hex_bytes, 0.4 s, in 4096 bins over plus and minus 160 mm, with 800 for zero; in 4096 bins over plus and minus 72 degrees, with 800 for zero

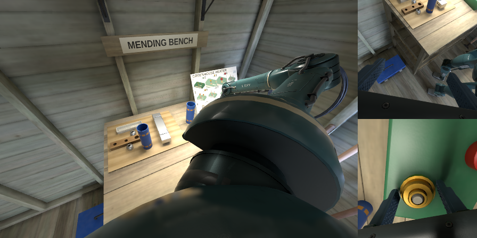R 255 484 550, 0 100 0, 70 0 -71, 66. L -425 232 -102, 23 73 65, 93 2 -36, 110. Base. Head -57 41. Camera 577, 0 66 75, 100 0 0

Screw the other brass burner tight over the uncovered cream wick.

8028077FF8058002F9670800800800800800800000800800800800800
